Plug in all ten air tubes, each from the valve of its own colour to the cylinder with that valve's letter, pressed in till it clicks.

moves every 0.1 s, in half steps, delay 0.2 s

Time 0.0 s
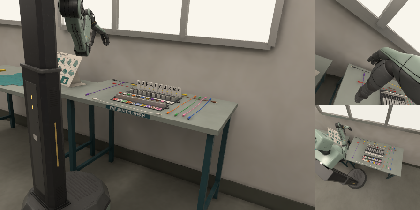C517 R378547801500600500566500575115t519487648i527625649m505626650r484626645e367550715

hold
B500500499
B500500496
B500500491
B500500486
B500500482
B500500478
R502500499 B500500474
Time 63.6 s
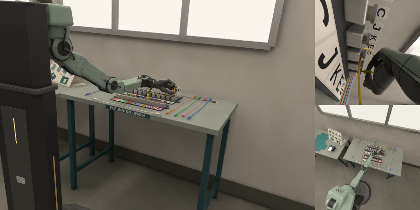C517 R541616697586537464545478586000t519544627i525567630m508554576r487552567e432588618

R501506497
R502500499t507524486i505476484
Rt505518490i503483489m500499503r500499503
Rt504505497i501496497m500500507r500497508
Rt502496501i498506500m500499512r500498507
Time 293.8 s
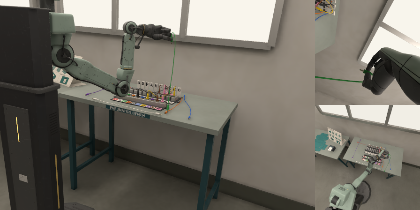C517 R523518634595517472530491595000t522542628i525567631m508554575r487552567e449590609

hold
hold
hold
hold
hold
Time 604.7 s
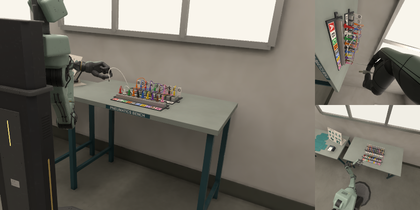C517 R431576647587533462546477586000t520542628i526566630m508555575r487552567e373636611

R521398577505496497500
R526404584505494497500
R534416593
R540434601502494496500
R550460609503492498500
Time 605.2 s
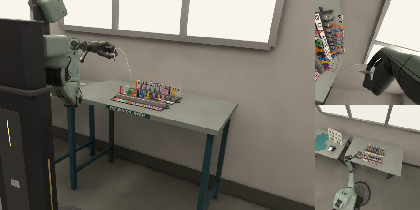C517 R438545671588532465544473586000t520542628i526566630m508555575r487552567e377610631

R558488613502490499500
R560518614500490500500
R561544611501492502500
R558564603501492502500
R552582595499490503500
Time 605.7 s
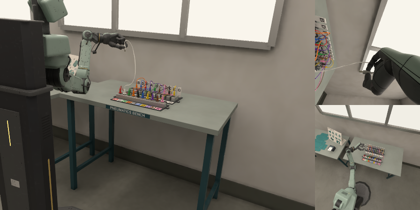C517 R452541699590532469540472587000t520542628i526566630m508555575r487552567e388596638

R546596585499490503500
R540606577501492504500
R531614574501492504500
R517618568500492507500
R497618560500492507500
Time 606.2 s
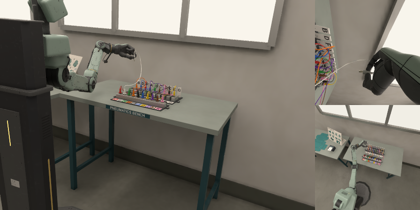C517 R466568725590534474536474590000t520542628i526566630m508555575r487552567e395595637

R479612548500492507500
R470606535500494507500
R471598522
R482584512501498504500t504519490i503483490
R490570507
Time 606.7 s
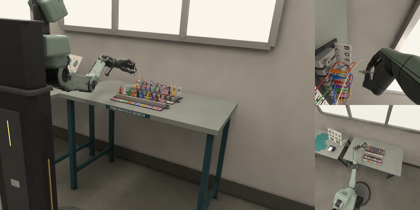C517 R462594736589539477534477591000t520542628i526566630m508555575r487552567e393596637

R497550502499500503500
R498534501
R500520500
R499510498
R500504500
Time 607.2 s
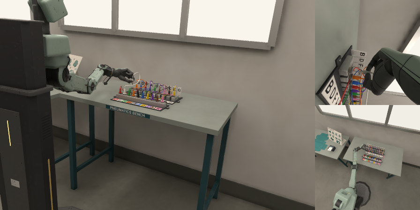C517 R460609738589540477534478591000t520542628i525566630m508555575r487552567e392598636

R500502500
hold
hold
R500508500497498502500
R500516500493498504500
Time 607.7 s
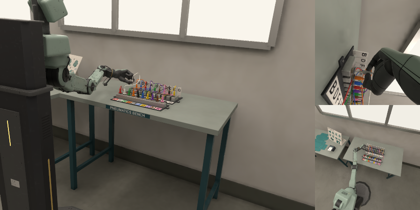C517 R460610738588541477534478591000t520542628i525566630m508555575r487552567e392598636

R500516500
R500510500
R499506498
R499506498
hold
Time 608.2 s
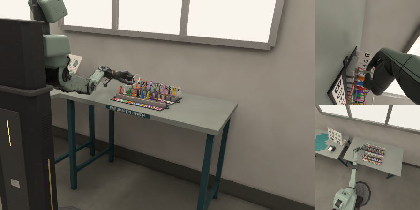C517 R460614738588542477533481592000t520542628i525566630m508555575r487552567e392599636

R500504500
hold
hold
R500506500t505522488i504480487
R500510500t506527484i506475483
R500512500t506528483i506475482
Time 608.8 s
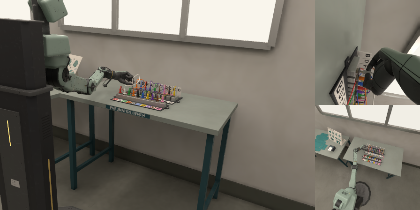C517 R460614738588542477533481592000t520542628i525566630m508555575r487552567e392598636

R500514500i506474481
R500516500
R500520500t507528482
R502520499
R502518499
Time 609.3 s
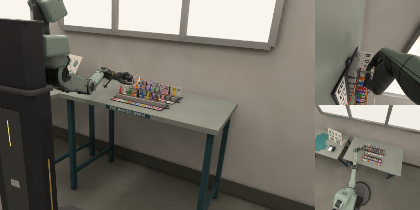C517 R460616738588542477533480592000t520543628i525566631m508555575r487552567e392598636

hold
R501518502
hold
hold
R502510499
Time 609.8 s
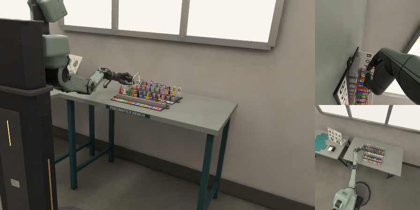C517 R460616738588542477534480592000t519543628i525566631m508555575r487552567e392598636

R502502499t507527483i506474482
Rt505520488i504482487m500499503r500499503
R500502500t504507496i501496496m500499507r500498506
Rt503497500i499507500m500497510r500497511
R500502500t503495500i499509500m500500508r500498509
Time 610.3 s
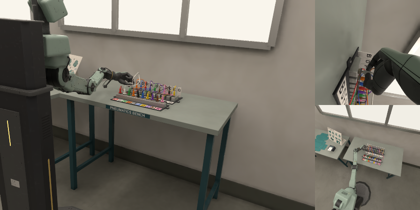C517 R460616738588542477534481592000t520542628i525566630m508553579r487550570e392599636

Ri499509500m500500503r500499506
Ri499504500m500500503
Rt500499500m500500504
Ri500499500
R502492499499500498500t499500500
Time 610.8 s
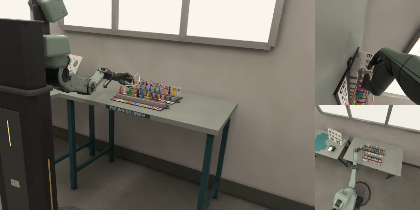C517 R460616738588542477533481592007t523538628i524576630m508552587r487548579e392599636

R503484498498498494500i500499500
R503480498498500494500
R503482498498500494500
R502488499
hold
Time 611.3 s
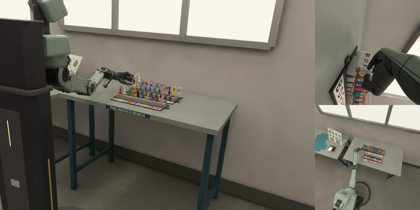C517 R461612737589538476533481593007t522538628i524575630m508553590r487548579e392599636

hold
Ri500499500
Rt500504500i500495500
hold
Ri500495500
Rt500503500i500495500
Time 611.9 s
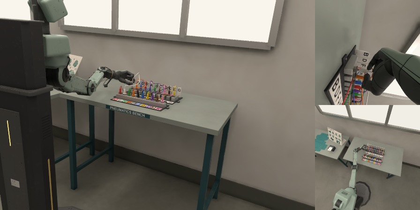C517 R461612737590537477532481593003t522540628i524571630m508553590r487548579e392600636

Ri500495500
Rt500503500i500495500
Rt501502499i501497499
Rt502509496i502491495m500500496r500501497
Rt502513493i503487492r500500496
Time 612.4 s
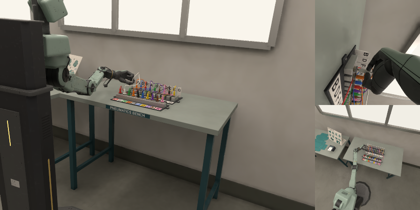C517 R461612737590537477532481593000t522543629i525566631m508553590r487548579e392600636

Rm500500496
R500506500t502512494m500500496r500500497
R499510498t502513494i502487493m500500496r500500497
R499514498t502515492i502485491m500500496r500500497
R499518498t503517491i503483490m500500496r500501497
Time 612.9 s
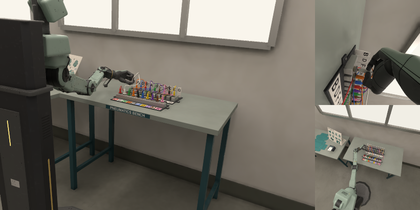C517 R461612737590537477532480593000t522545627i525564630m508553583r487549574e392600636

R500520500t504519490i504481488m500500496r500501497
R502524499t504520488i504479486m500500497r500501497
R501528497m500501497r500501497
R501532497
R502536499
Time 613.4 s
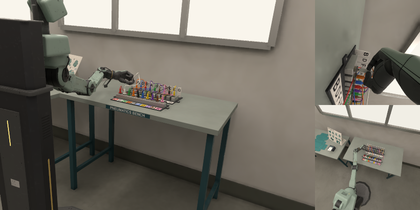C517 R461612737590538477532479592000t521547627i525565630m508554577r487550569e392600635

R501538497t505519489r500502499
R501542497
R501546497
hold
hold
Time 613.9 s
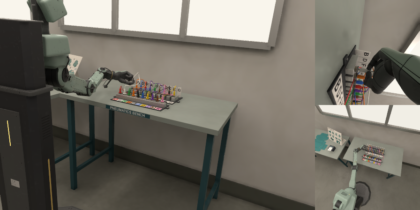C517 R461614736590538478532478592000t520548626i525566630m508554576r487552568e392601635

hold
R499520498
R499504498t505518490
R497502499t504511494i503486491m500499503r500498502
Rt502499499i500500497m500500507r500497508
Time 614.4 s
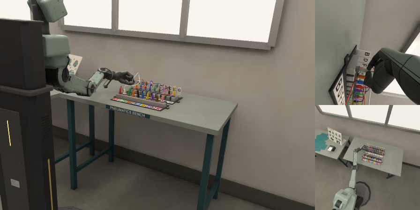C517 R461613736590538477532480592000t521548627i525565630m508554576r487552568e392601635

Rt501490502i498510500m499499512r500499508
Rt501488503i499511501r500498509
Rt501488503i499510501
Rt500495501i499504501m500500502
Rt500500499i499500500r500500501
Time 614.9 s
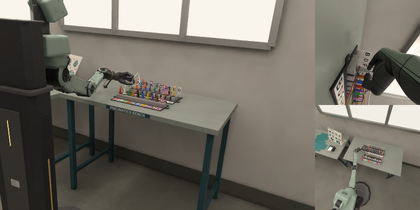C517 R460614736590537477532481593009t522536629i524577631m508553588r487548579e392602635

Rt500500499i499500500
R493496500
R483492504
R476482507
R475470505
R475454495
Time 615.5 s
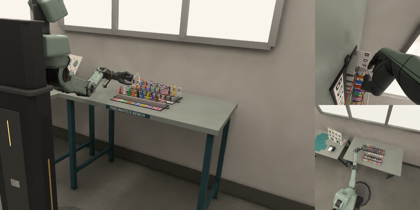C517 R458612737590537477532481593012t522535628i523578631m508552589r487548580e390600636

R478440486
R480434482
R480432482
R479434483
R480432485
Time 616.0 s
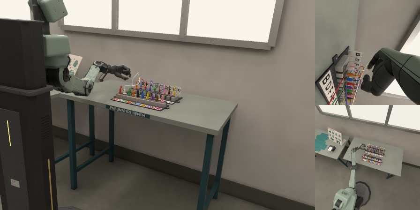C517 R451595734590537477532481593012t522535628i523578631m508552589r487548580e387601636

R480432485
R480432482
R480434482
R480434482
R480434482
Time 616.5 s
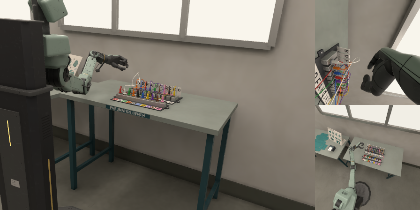C517 R446578730590537477532481593012t522535628i523578631m508552589r487548580e384597637

R482438484
R489462491
R496488498
hold
hold
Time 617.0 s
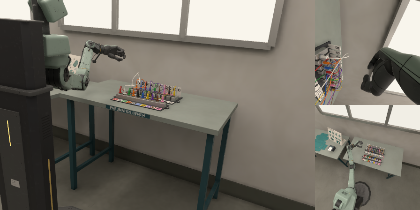C517 R442564726590537477532481593012t522535628i523578631m508552589r487548580e382593639

hold
hold
hold
hold
hold
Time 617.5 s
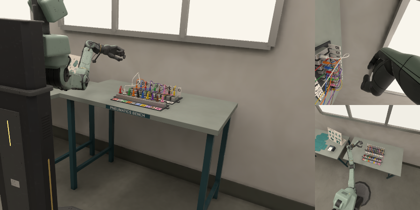C517 R442564726590537477532481593012t522535628i523578631m508552589r487548580e382593639

hold
hold
hold
hold
hold
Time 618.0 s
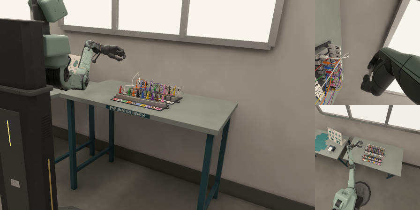C517 R442564726590537477532481593012t522535628i523578631m508552589r487548580e382593639

done
